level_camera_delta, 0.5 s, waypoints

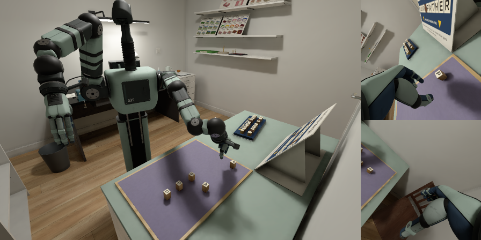R -331 257 431, 0 100 0, 47 0 -88, 81, tips 13 -10 103, 18 89 104, 3 90 105, -11 90 102. L 191 475 602, 0 100 -1, -57 -1 -82, 20, tips 12 -17 104, 12 -62 105, 6 -37 62, -8 -34 55. Base. Camera 561, 0 45 89, 100 1 0

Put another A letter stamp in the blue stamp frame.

R494504494501500499500 L496500493501500499501t500499500i500501500m500500499r500500500 B543426433
